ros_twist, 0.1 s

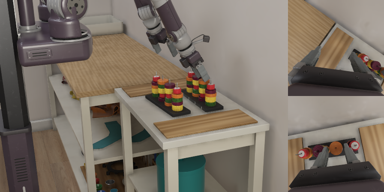R 605 -34 122, 50 1 -86, 1 -100 0, 51. L 547 228 174, 45 21 -87, 42 -91 0, 94. Base. Camera -131 -1592 638, 28 90 -33, 95 -31 -4

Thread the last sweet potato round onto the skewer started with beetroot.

right_twist: {linear: {x: -0.068, y: -0.145, z: 0.099}, angular: {x: 0.00, y: -0.01, z: -0.21}}
right_gripper: {position: 0.091}
left_twist: {linear: {x: 0.000, y: 0.000, z: 0.000}, angular: {x: 0.00, y: 0.00, z: 0.00}}
left_gripper: {position: 0.094}
cmd_vel: {linear: {x: 0.000, y: 0.000}, angular: {z: 0.00}}
